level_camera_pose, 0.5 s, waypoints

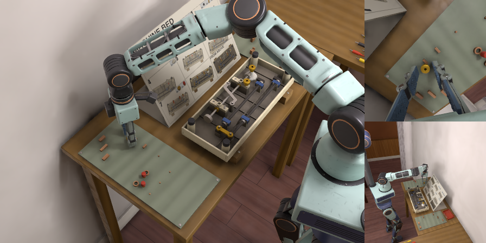R -170 1061 761, 0 100 0, 37 0 -93, 37. Base. Camera 1093, -1 79 61, 100 1 0
R458765440500600500537500407037 B500500500

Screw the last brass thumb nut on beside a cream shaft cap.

R458766440
